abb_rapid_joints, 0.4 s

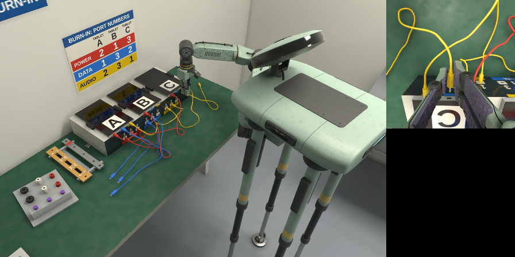R joints 57 110 -77 106 113 -97 41, 678 -5 132, 0 -1 -100, -20 98 -1, 10. Torso joints 593. Base. Camera -386 883 1125, 55 -49 -67, -65 -76 1
MoveAbsJ [57.5,109.8,-76.5,105.9,112.8,-97.2,40.5], vmax, fine, tool0;
g_MoveTo 10.3;
Set_torso [593.5];
Set_base [0.0,0.0,0.0];

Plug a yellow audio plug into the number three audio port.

MoveAbsJ [56.0,105.0,-81.9,110.1,106.7,-92.3,43.8], vmax, fine, tool0;
g_MoveTo 0.0;
Set_base [0.0,0.1,0.0];
